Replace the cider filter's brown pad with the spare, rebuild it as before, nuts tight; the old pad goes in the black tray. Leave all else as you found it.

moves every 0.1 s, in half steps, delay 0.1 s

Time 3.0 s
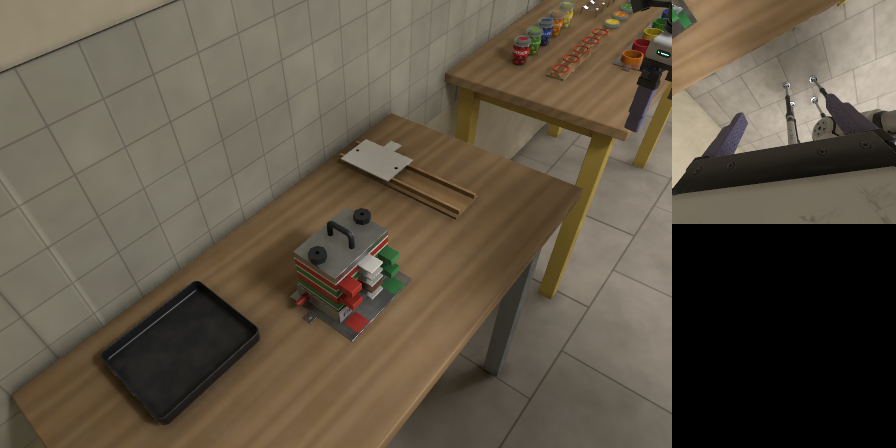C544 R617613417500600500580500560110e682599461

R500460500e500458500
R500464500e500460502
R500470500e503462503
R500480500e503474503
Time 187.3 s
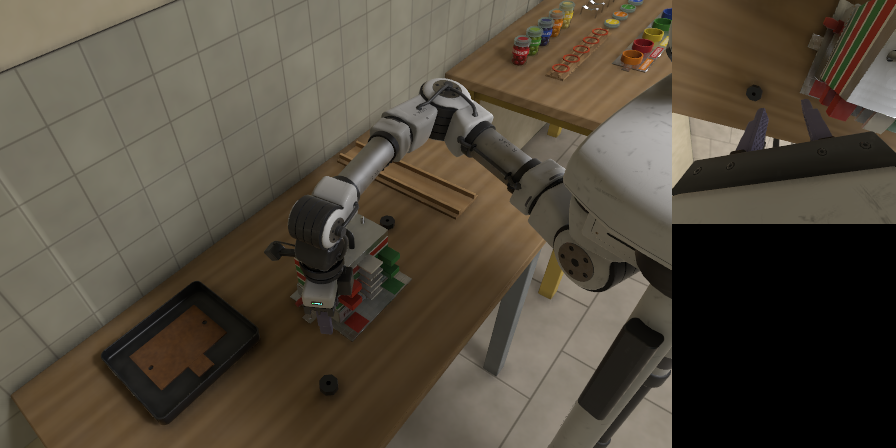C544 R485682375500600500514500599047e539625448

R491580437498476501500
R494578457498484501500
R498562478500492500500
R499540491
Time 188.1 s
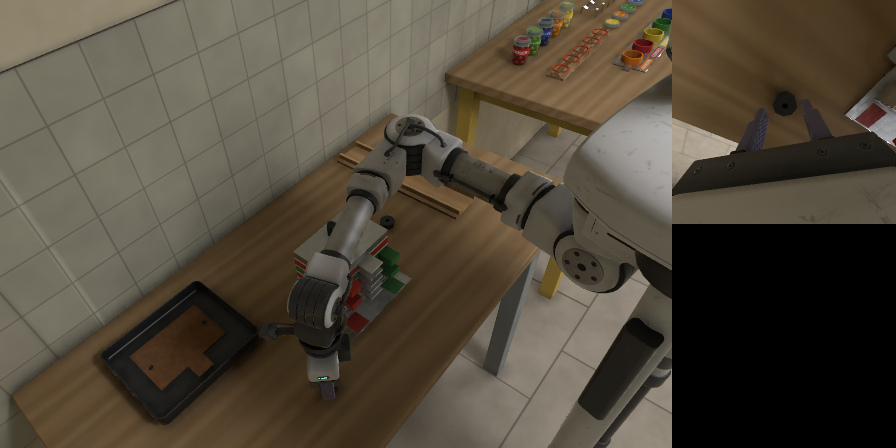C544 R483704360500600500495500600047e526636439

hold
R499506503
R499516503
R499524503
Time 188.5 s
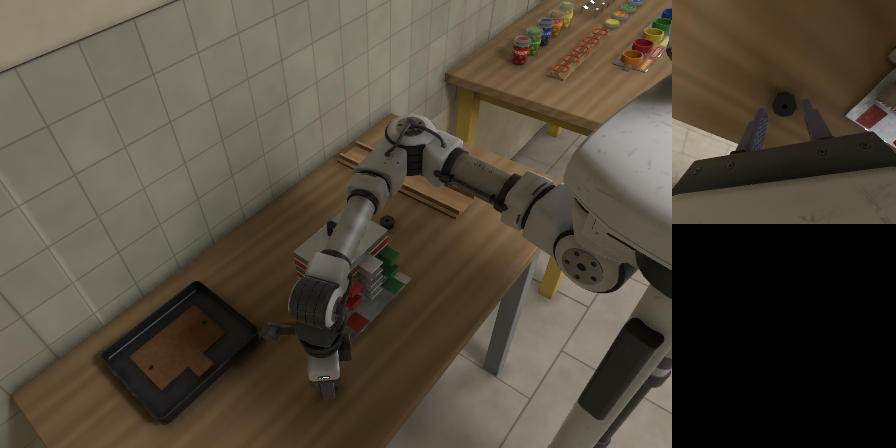C544 R483705360500600500494500600047e527636439

R498528501
R498524501
R500516500
R502508499
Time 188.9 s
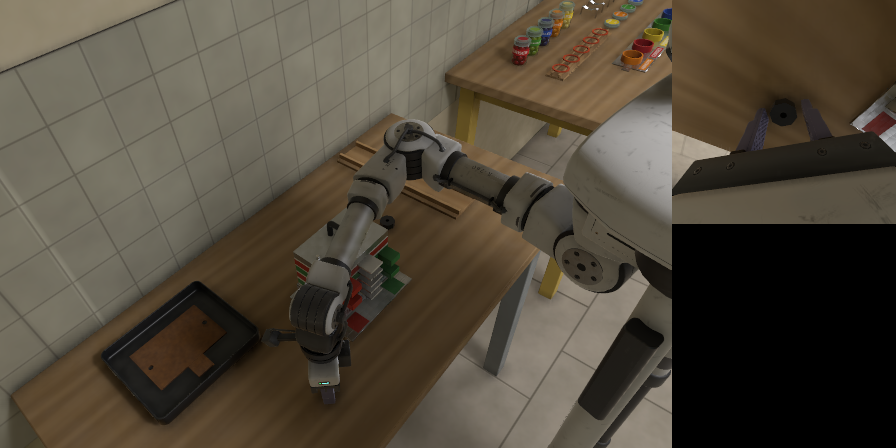C544 R483710360500600500495500600047e526639439

hold
hold
R500500500
R500500500500498500474
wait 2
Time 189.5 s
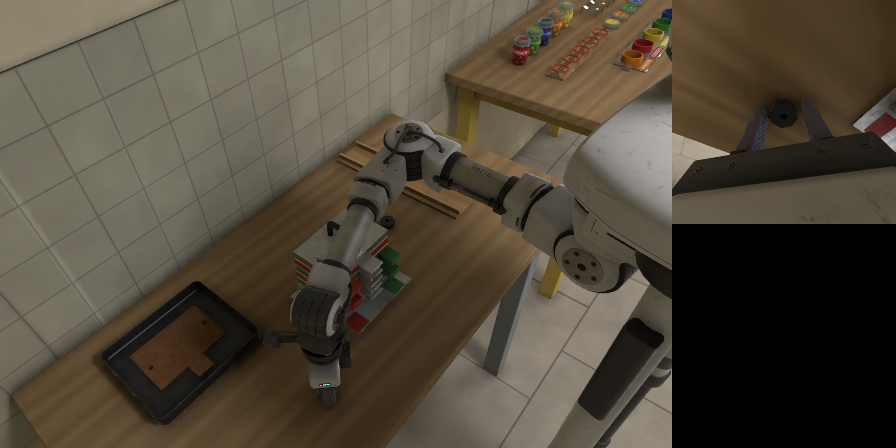C544 R483711360500600500494500600047e526639439

hold
hold
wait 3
R500490500
R499476503
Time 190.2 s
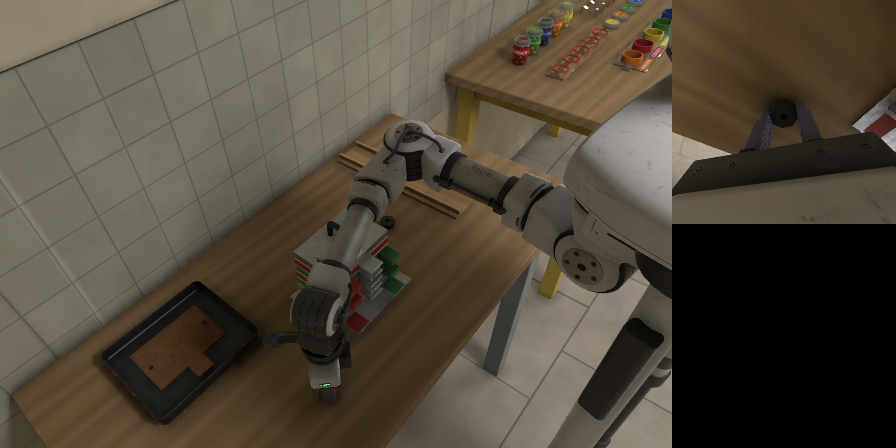C544 R483711360500600500494500600032e526639439

R499454510
R500438519
R499424536500498500500
R497420552500496500500
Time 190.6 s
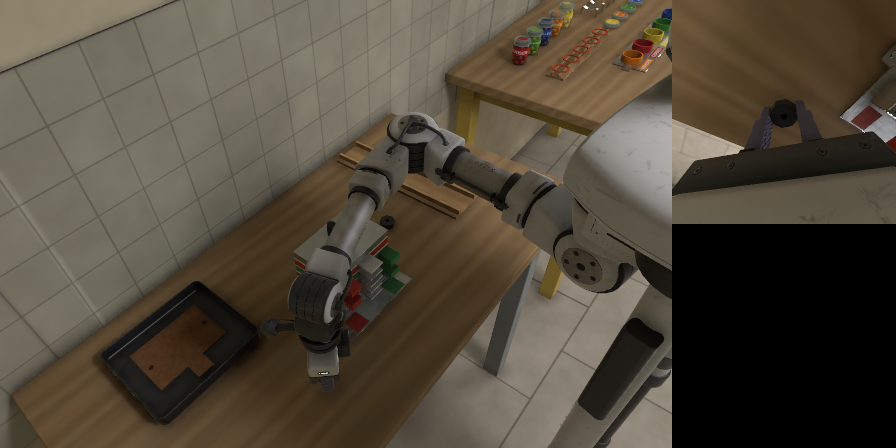C544 R483704361500600500494500600032e528635441

R496422566500494500500
R496428576501494497500
R497434582501494497500
R496438585500494500500
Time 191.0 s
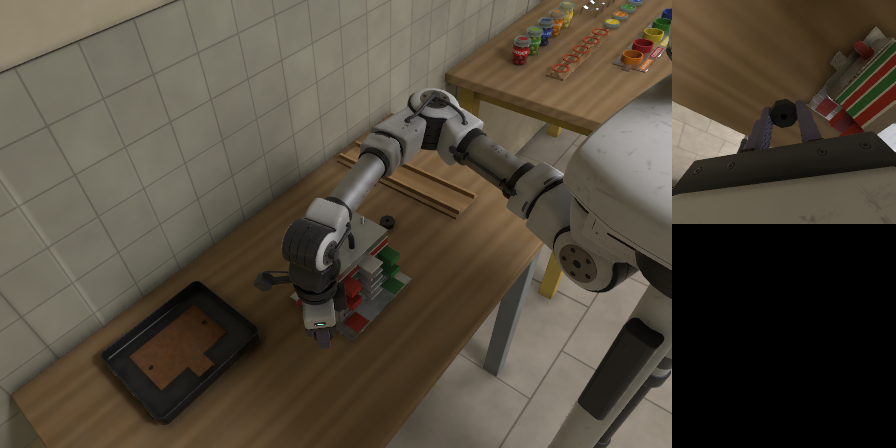C544 R482686375500600500490500599032e538627447

R496444588500492500500
R497448589500492500500
R496454585500494500500
R498460579502494499500
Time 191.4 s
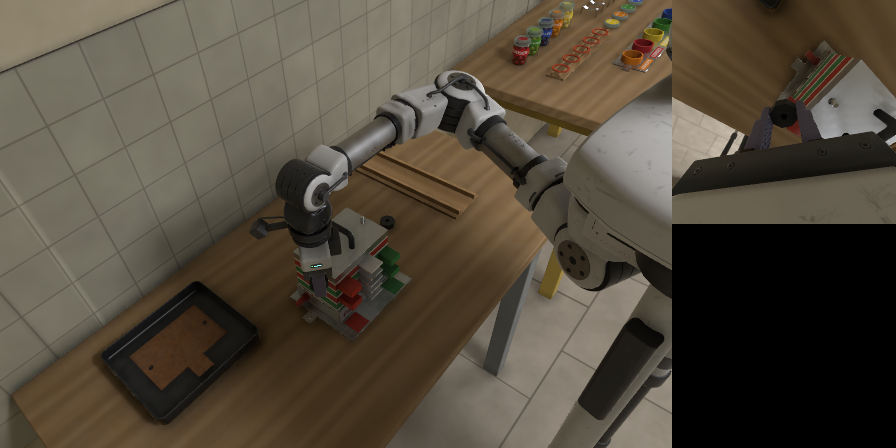C544 R481674393500600499484501599032e549623454

R496472561
R498488542500496500500
R499504522
R499512510
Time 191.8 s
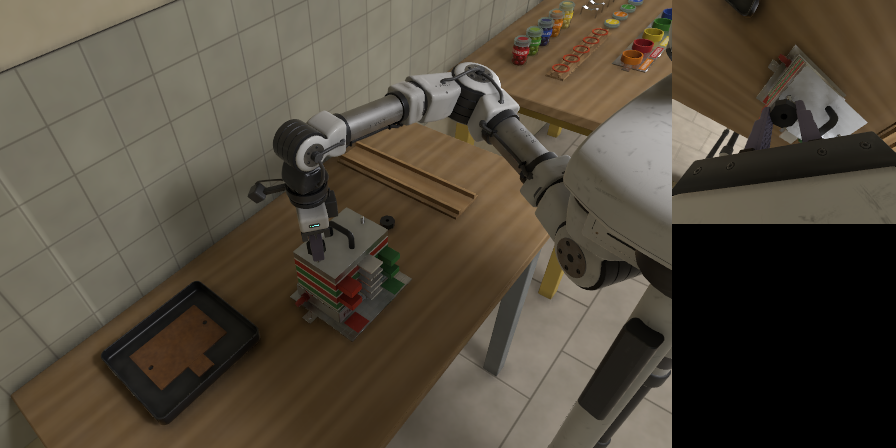C544 R481668406501600500482501598032e555622456

hold
R499504498
hold
hold
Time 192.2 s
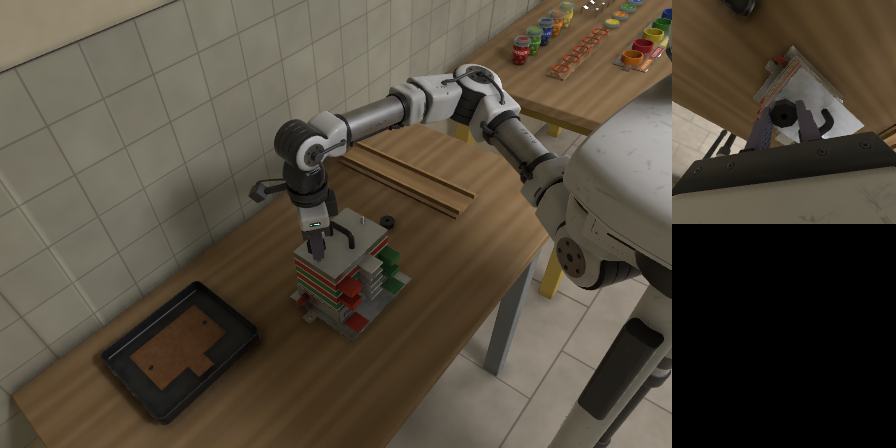C544 R480669407500600499481501598032e556623457

hold
R500508500
R498514501
R498518501
R500516500
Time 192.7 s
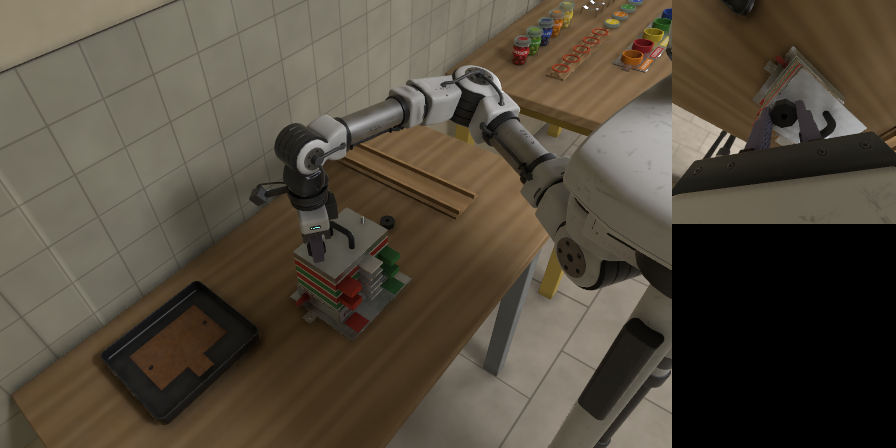C544 R480671408500600499481501598032e556624457

R500514500
R500512500
R500512500
R500510500
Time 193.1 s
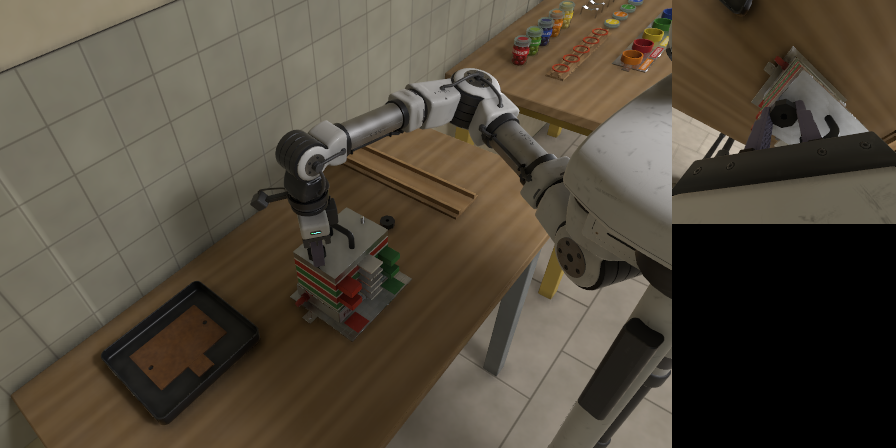C544 R480674408500600500481501598032e556625457

R500506500
hold
hold
R500506500500548500500
R500506500500596500500
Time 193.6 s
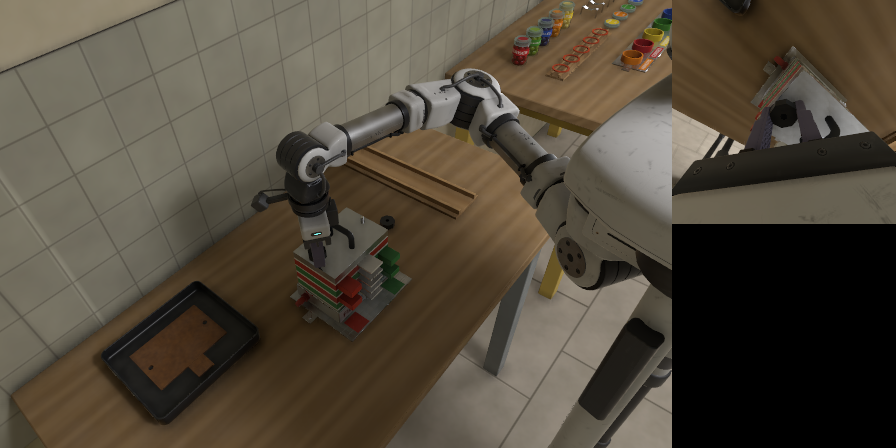C544 R480675408500600500481500598032e556625457

R500506500500618500500
R500506500502620499500
R500506500502620499500
R500506500502620499500
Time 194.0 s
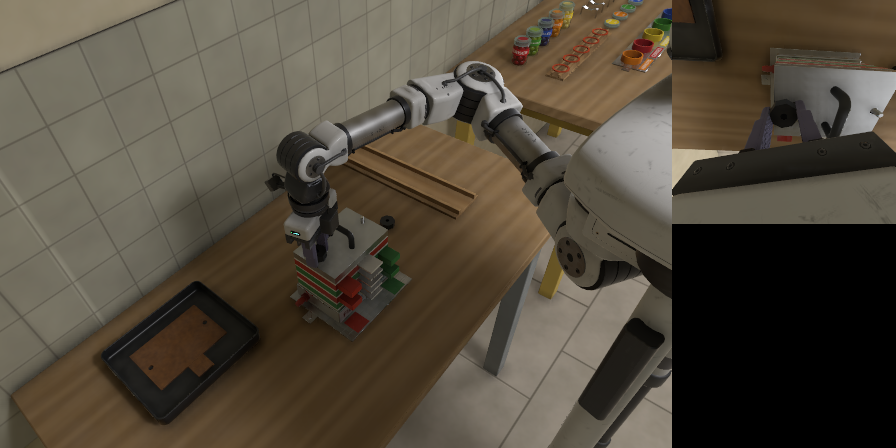C544 R480675408500600500553500585032e557621457

R500506500502620499500
R500506500502620499500
R500506500502620499500
R500506500502622499500
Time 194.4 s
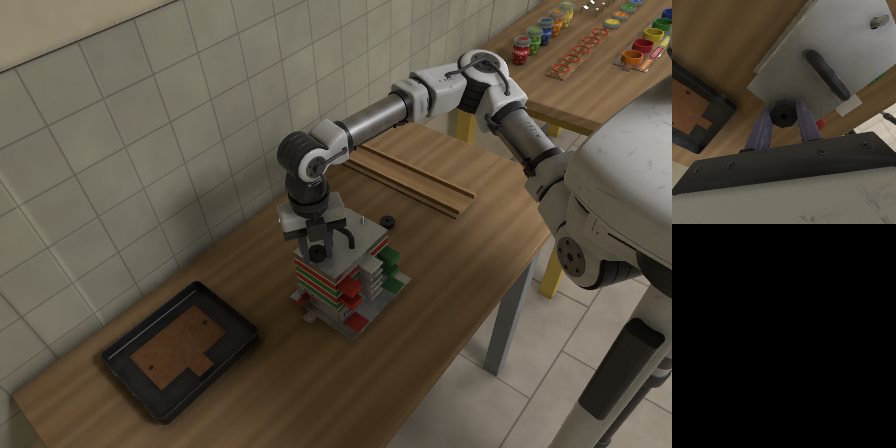C544 R480675408500600500596501526032e558615456

R500504500501622497500e500488496
R500504500499620498500e498506501
R500504500499620498500
R500504500499620498500e497508502
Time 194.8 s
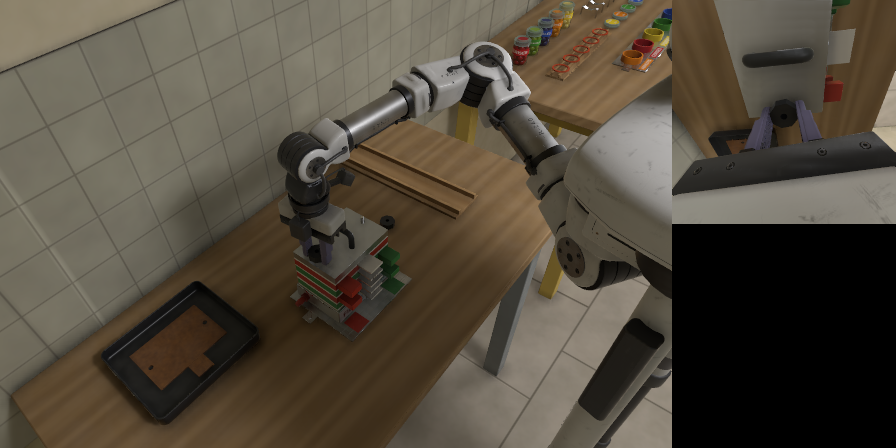C544 R480675408499600500583501444032e558612455

R500504500499620498500
R500504500499620498500e497500499
R500504500499622498500e497508502
R500504500499622498500
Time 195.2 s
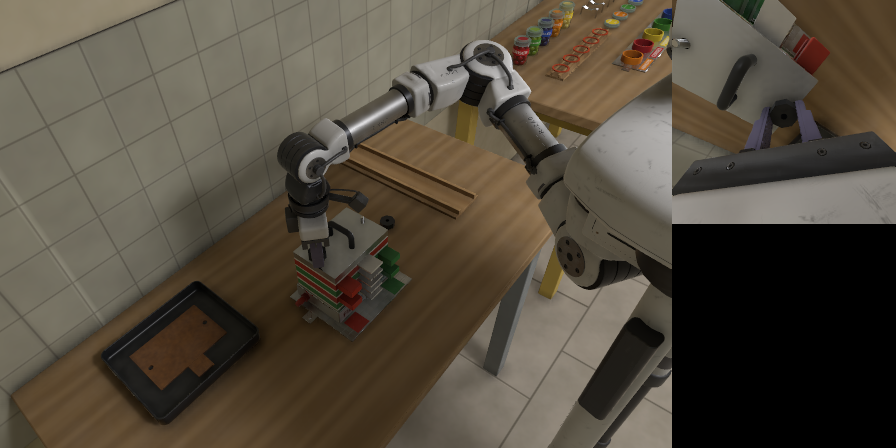C544 R480675408499600500502500400032e558611454

R500504500499620498500e499498498
R500504500499620498500e499508503
R500504500499620498500
R500504500500620500500e502506503
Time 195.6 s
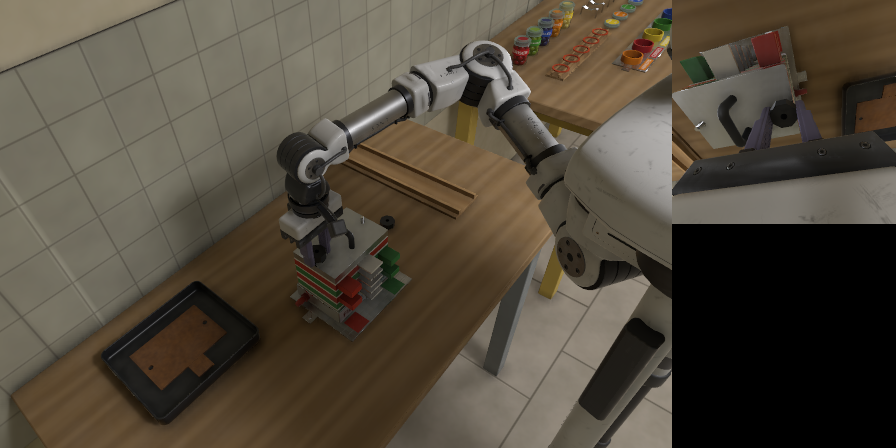C544 R480675408500600501425500434032e558612454

R500504500500620500500e501506502
R500504500498620501500
R500504500500620500500
R500504500500612500500
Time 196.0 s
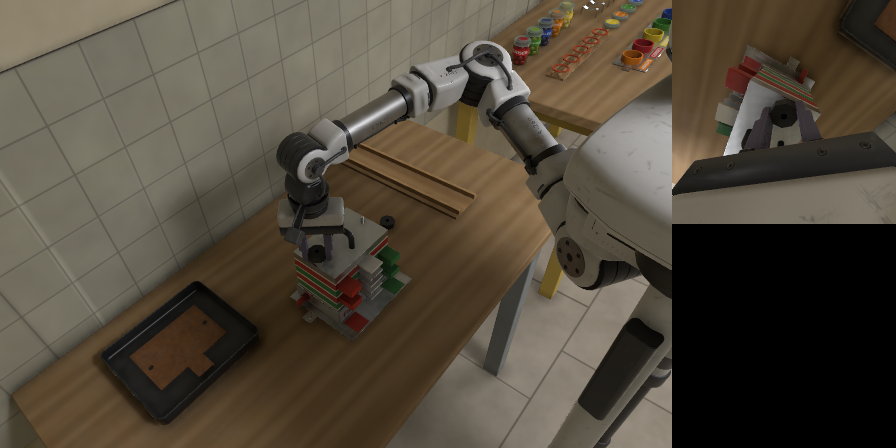C544 R480675408500600500401500513032e558610454

R500504500500574500500
hold
hold
hold
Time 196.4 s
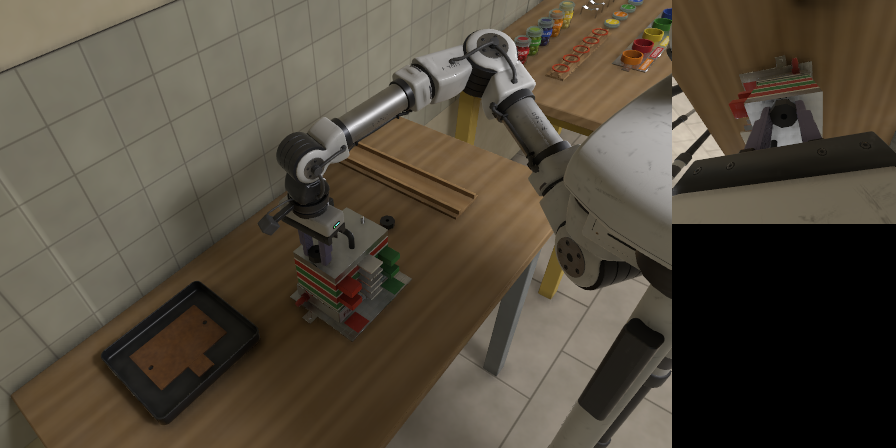C544 R480675408500600500422500562032e559605452

R500504500500500500514
hold
hold
hold
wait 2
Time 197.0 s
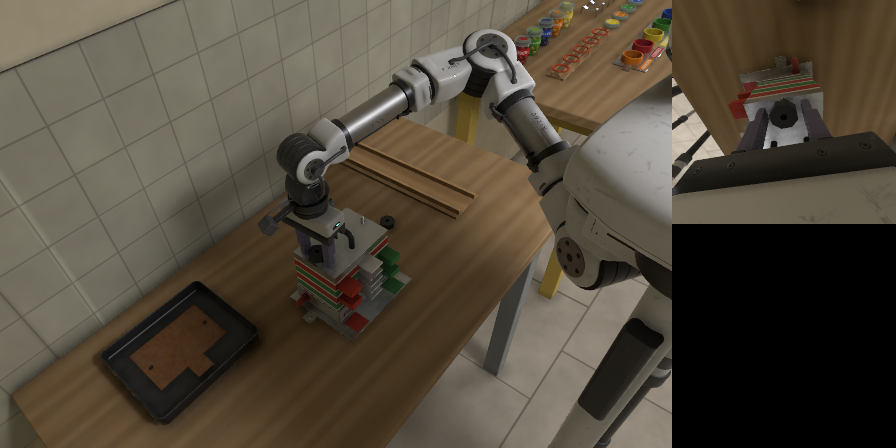C544 R480675408500600500422500562046e559605452

R500498500500476500500
R500500500498430501500
R500500500498396501500e495540515
R500500500500384500500
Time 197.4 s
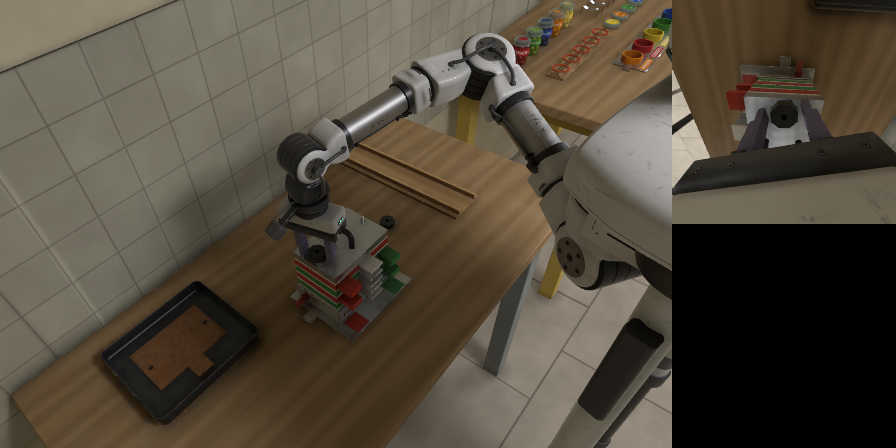C544 R480675408500600500410500544046e559607453

R500500500500384500500
R500500500500384500500
R500500500500382500500
R500500500500382500500
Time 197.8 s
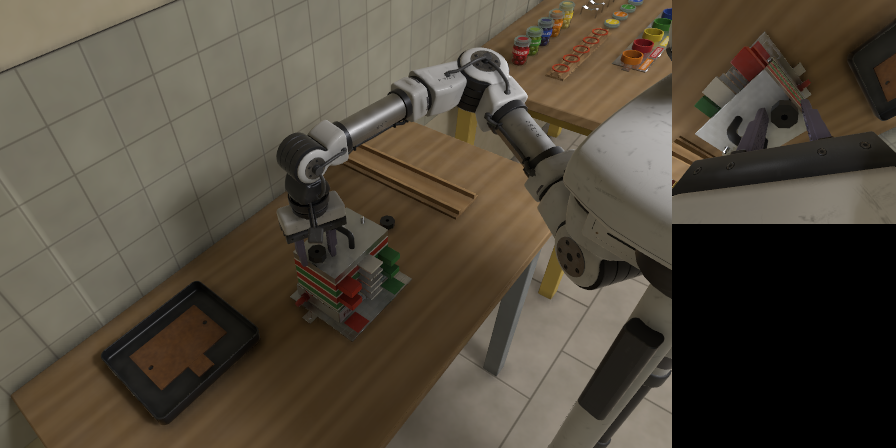C544 R480675408500600500412500453046e558615455

R500502500500384500500
R499500498498384501500
R500500500498382501500e494536506
R500500500500382500500
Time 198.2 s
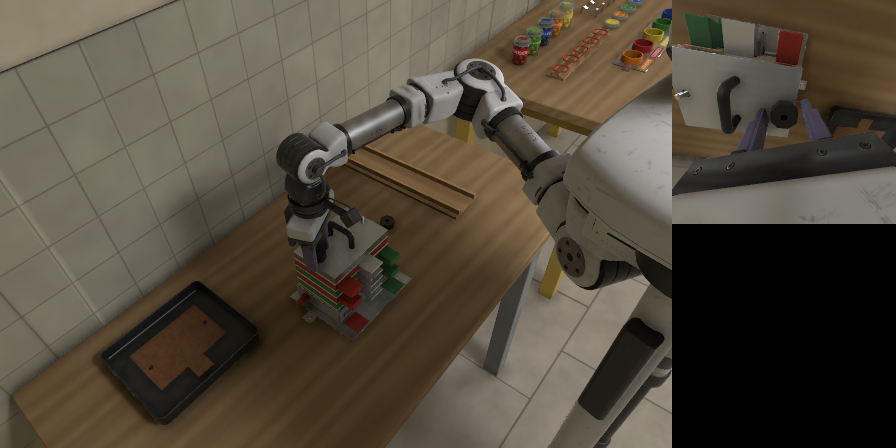C544 R480675408500600500477500403046e557620457

R500502500500382500500
R500500500500384500500
R500500500498384501500
R500500500500382500500
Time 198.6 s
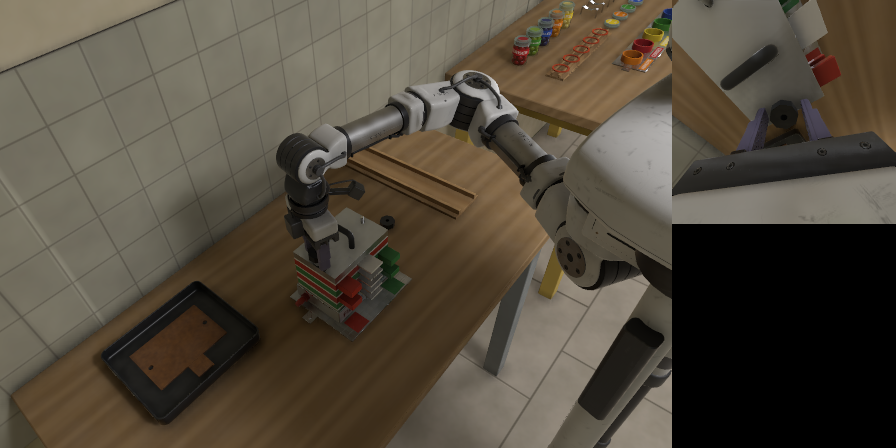C544 R480675408500600500557500418046e556626457

R500500500500382500500
R500500500500384500500
R500500500498384501500
R500500500498382501500e500502500
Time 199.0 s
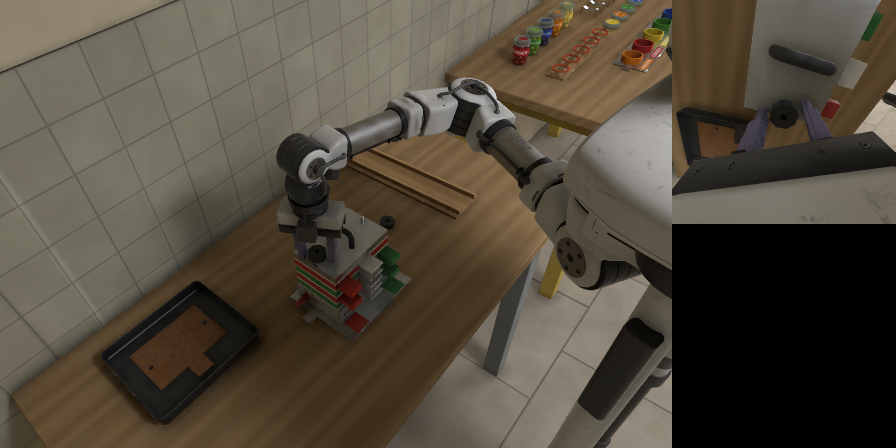C544 R480675408500600500598500478046e555630458

R500502500500382500500e502488499
R500500500500384500500
R500500500500384500500
R500500500500382500500
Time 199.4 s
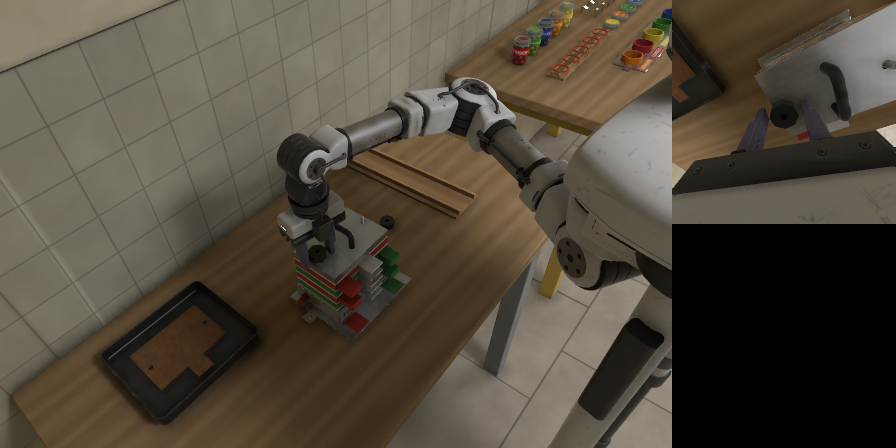C544 R480675408500600500574500567046e555630458

R500500500500382500500e503492501
R500500500500384500500e504480500
R500500500500408500500
R500500500500452500500
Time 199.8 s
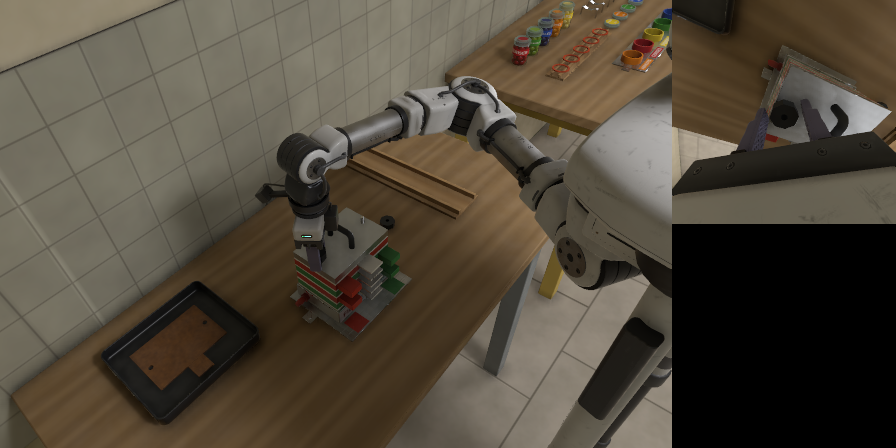C544 R480675408500600500510500600046e555629458

hold
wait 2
R500500500500500500476
hold
hold
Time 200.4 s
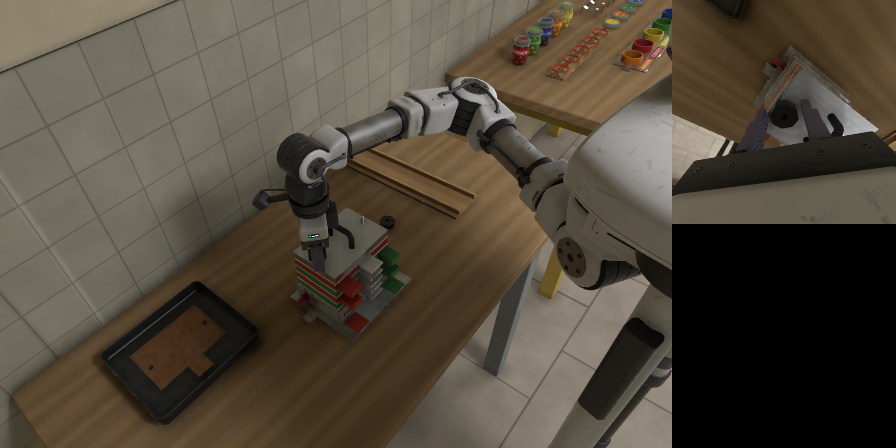C544 R480675408500600500489500599046e555629458

hold
hold
hold
R500500500500526500500
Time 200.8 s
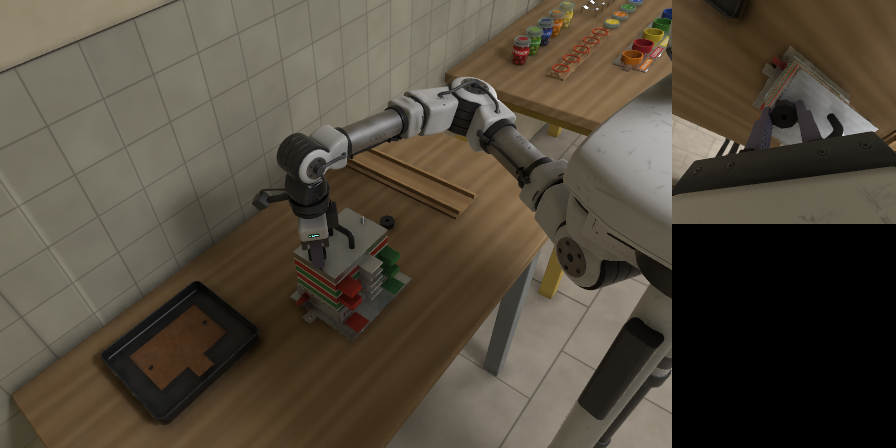C544 R480675408500600500489500599032e555629458

R500500500500570500500
R500500500500604500500
R500500500500616500500
R500500500500618500500
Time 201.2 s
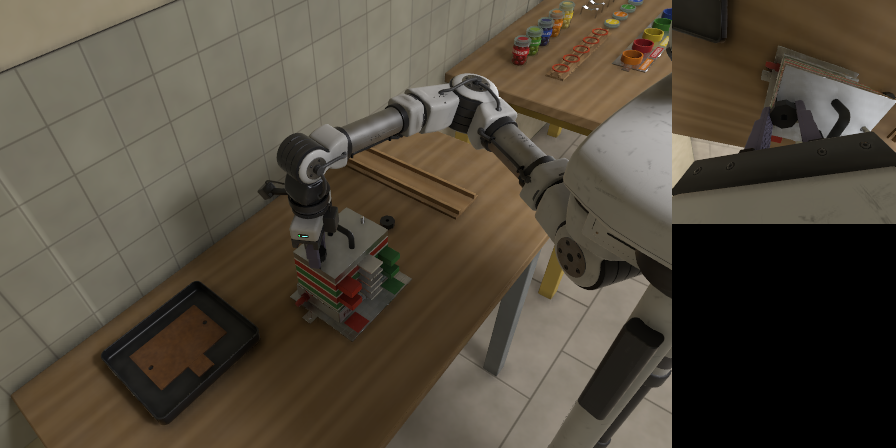C544 R480675408500600500531500595032e556627458

R500500500500616500500
R500500500500616500500
R500500500500618500500
R500500500500618500500
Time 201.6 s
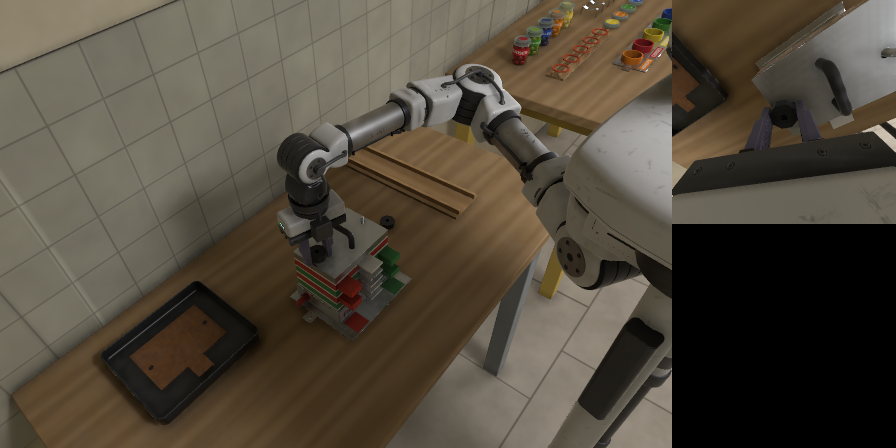C544 R480675408500600500591500540032e557622457

R500500500500616500500
R500500500500616500500
R500500500499618498500
R500500500499618498500
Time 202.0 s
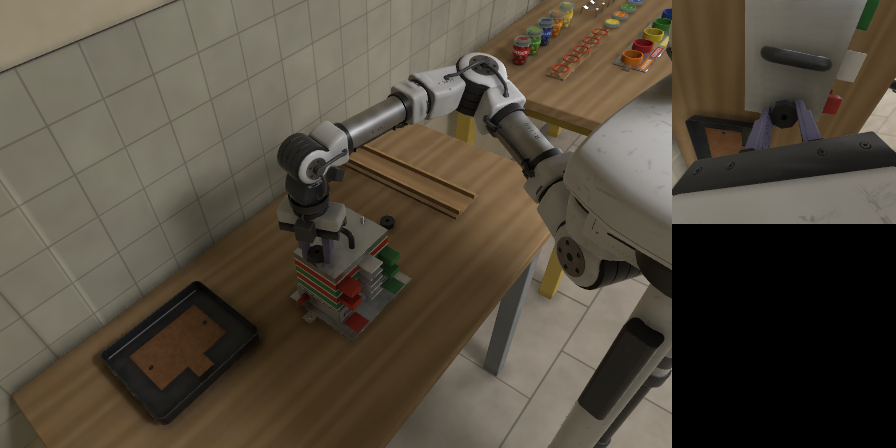C544 R480675408499600500591500459032e558617456

R500500500500618500500
R500500500499616498500e501490497
R500500500499616498500e498506501
R500500500500618500500
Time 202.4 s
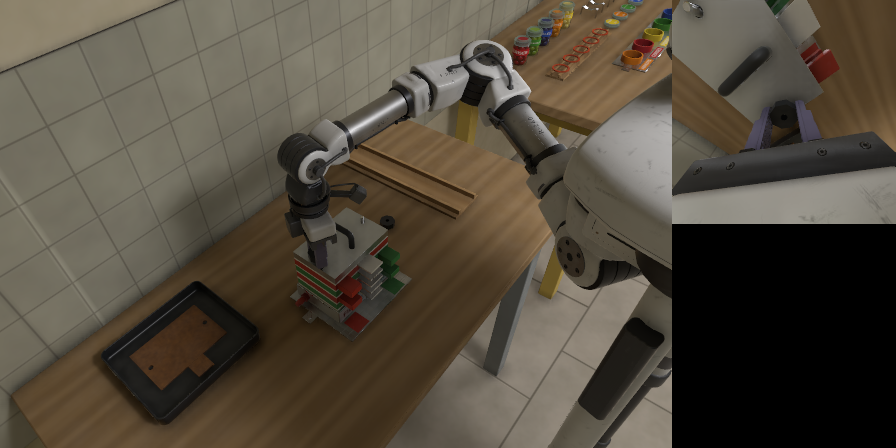C544 R480675408500600500529500404032e558611454

R500500500499618498500e498506501
R500500500499618498500e499506503
R500500500500616500500e498504501
R500500500500616500500e498506501
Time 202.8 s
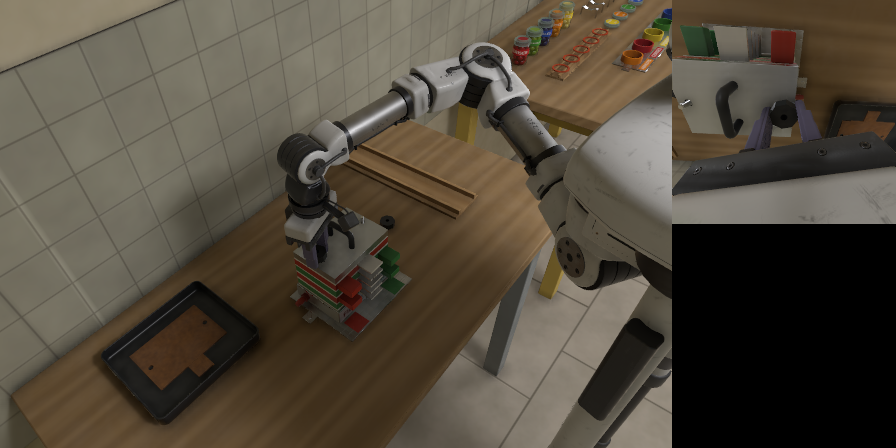C544 R480675408500600500448500415032e558612455

R500500500499618498500
R500498500500618500500e499496498
R500498500500618500500e498504501
R500498500500618500500
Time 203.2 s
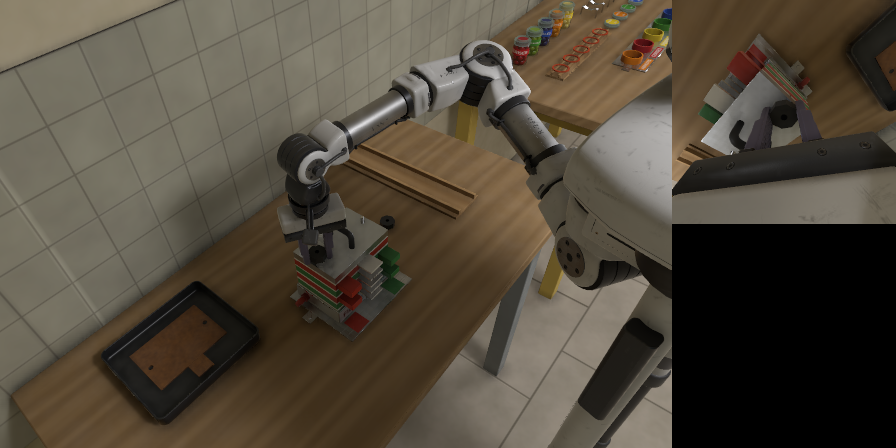C544 R480675408500600500402500482032e558611454

R500498500500616500500
R500498500500592500500
R500498500500548500500
hold
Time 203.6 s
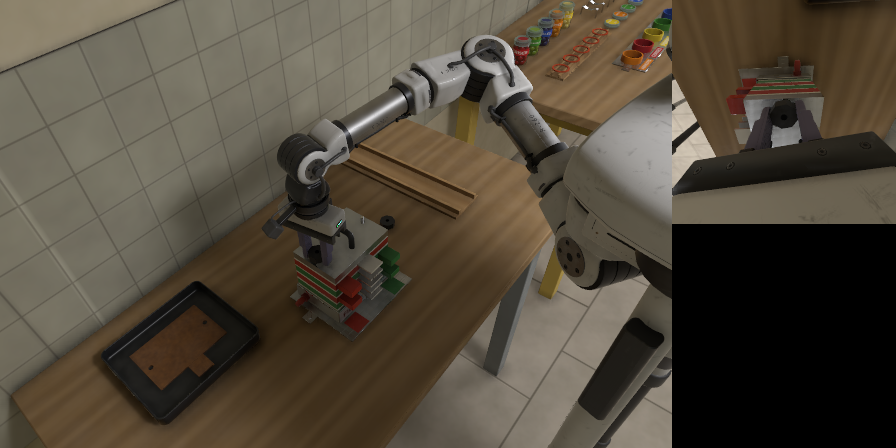C544 R480675408500600500414500552032e559608453

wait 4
R500496500
hold
hold
R500496500500500500514
hold
hold
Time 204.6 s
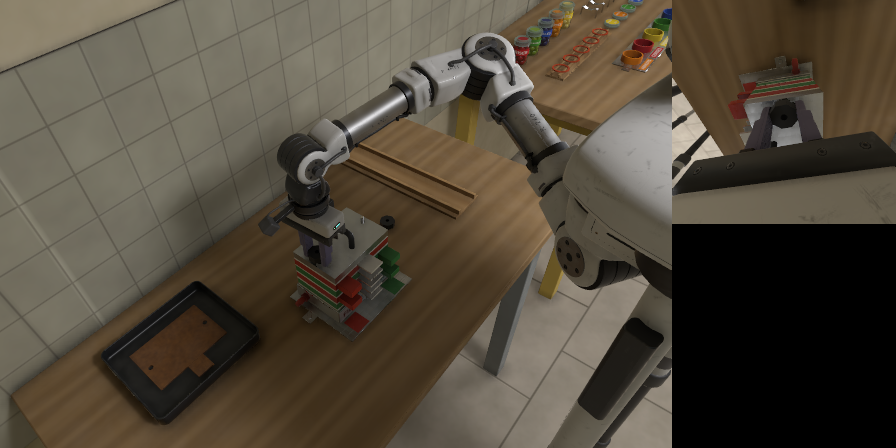C544 R480675408500600500421500562032e559607453

hold
hold
hold
R500502500500474500500
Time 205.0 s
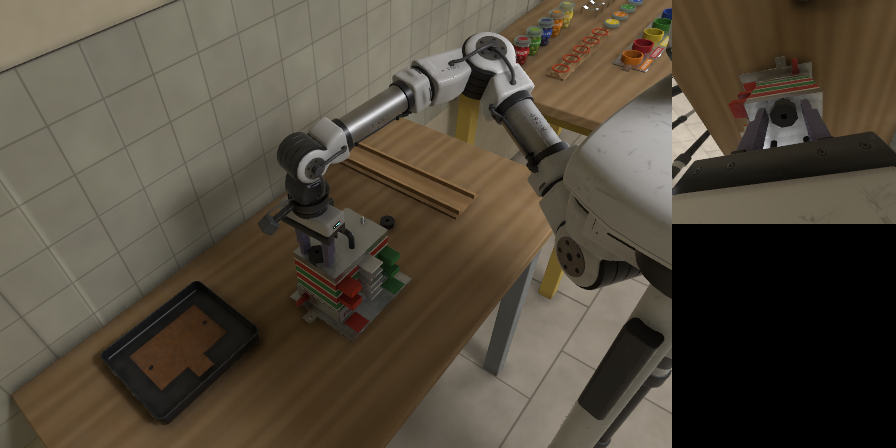C544 R480675408500600500421500562046e559607453

R502500499500430500500e497528511
R502500499500396500500
R500500500500384500500
R500502500500382500500
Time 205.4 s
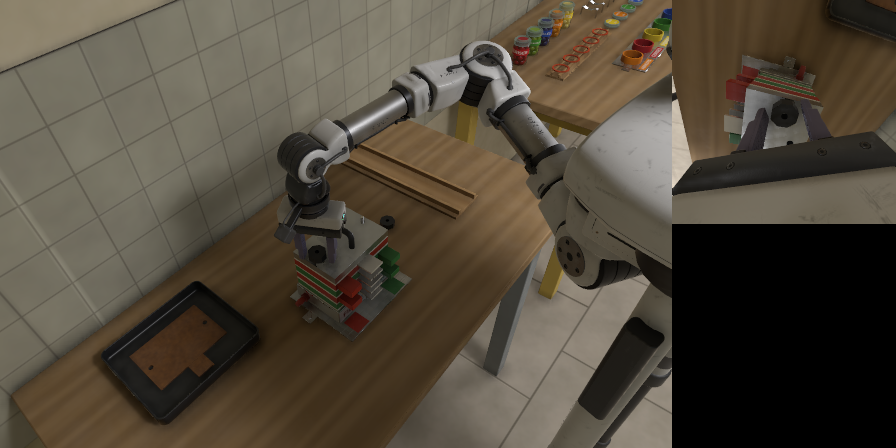C544 R480675408500600500401500513046e558611455

R500500500500384500500
R500500500500384500500
R500500500500382500500e494532506
R500500500500382500500
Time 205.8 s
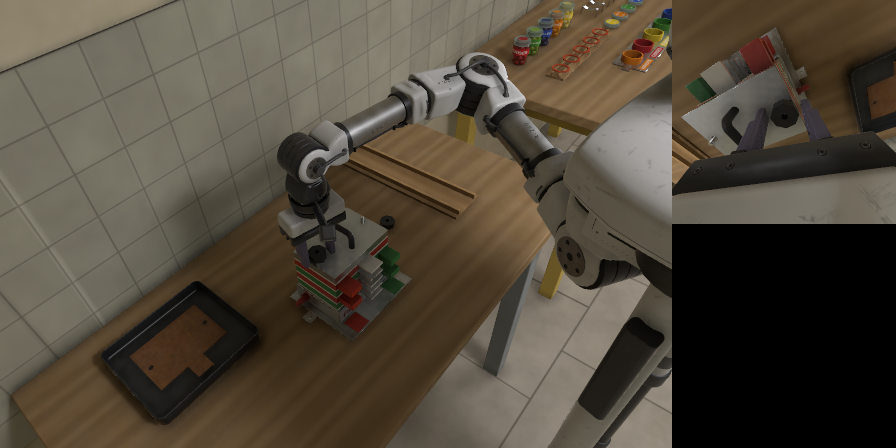C544 R480675408500600500424500435046e558617456

R500500500500384500500
R500500500500384500500
R500500500500382500500
R500500500500382500500
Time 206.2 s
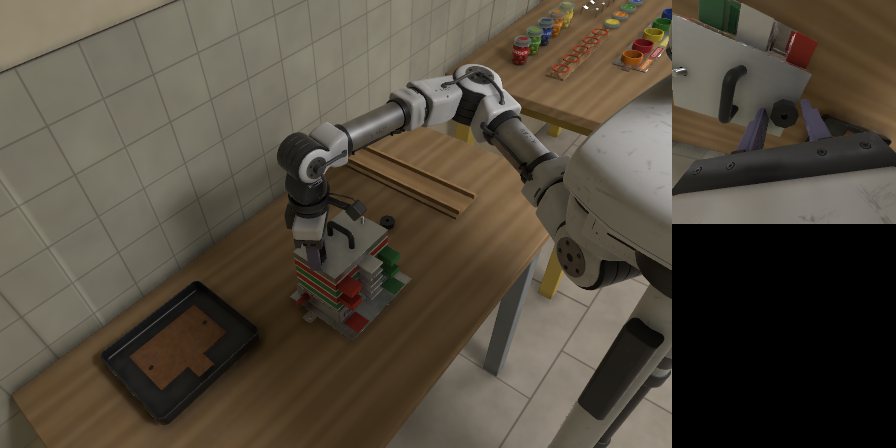C544 R480675408500600500499500400046e557623457

R500500500500382500500e495528503
R500500500500384500500
R500502500500384500500
R500500500500384500500
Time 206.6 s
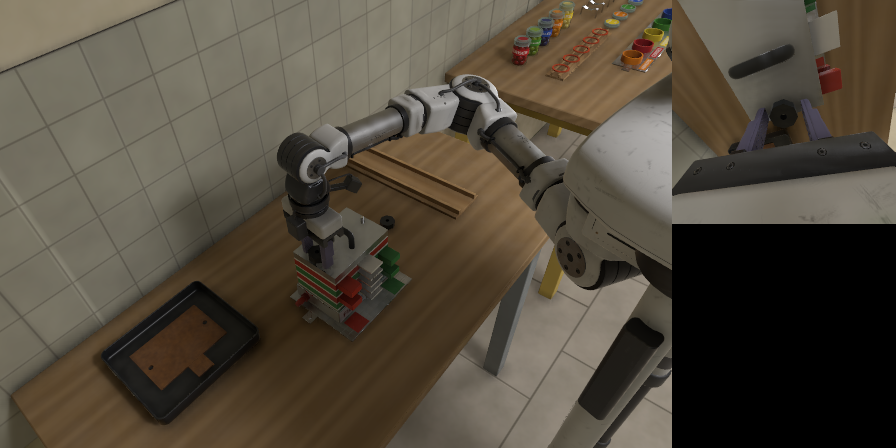C544 R480675408500600500574500433046e556628458

R500500500500382500500
R500500500500382500500e502490499
R500500500499382498500
R500500500499384498500
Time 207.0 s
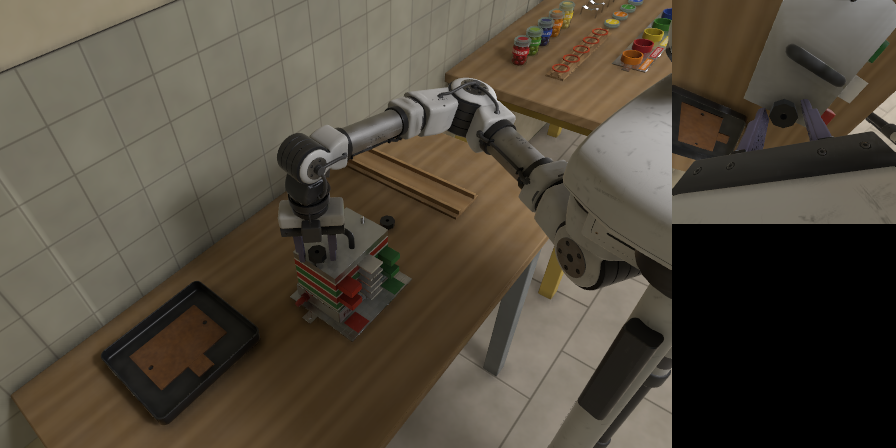C544 R480675408500600500599500511046e555630458

R500500500500384500500
R500500500498382501500e501508502
R500500500500382500500e504480500
R500500500500384500500
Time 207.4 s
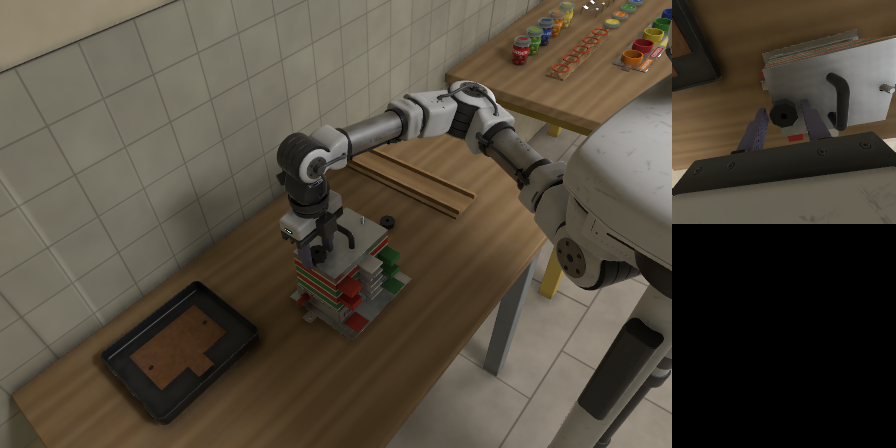C544 R480675408500600500566500575046e555631458

R500500500500384500500
R500500500500408500500
R500500500500452500500
hold
